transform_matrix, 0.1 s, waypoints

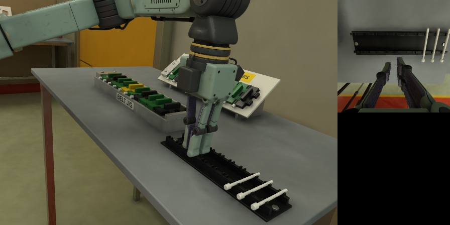R 558 -428 63, -1 1 -100, -1 -100 -1, 15. Base. Camera 243 -734 269, 59 73 -34, 80 -60 11
matrix: 1.000 -0.013 -0.005 0.558 -0.013 -1.000 0.011 -0.428 -0.006 -0.011 -1.000 0.063; gripper: 0.015
base: 0.000 0.000 0.000

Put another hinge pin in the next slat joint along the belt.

matrix: 1.000 -0.003 0.001 0.556 -0.003 -1.000 0.004 -0.495 0.001 -0.004 -1.000 0.062
